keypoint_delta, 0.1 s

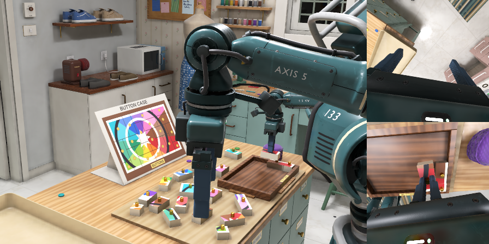R 365 593 1580, -1 100 1, 40 0 91, 10. L 39 278 565, 0 100 0, -14 0 -99, 110. Base. Camera 1569, 1 30 96, 100 -2 0

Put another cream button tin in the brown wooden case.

R534512484504501508500501487 L500501500 B500500500
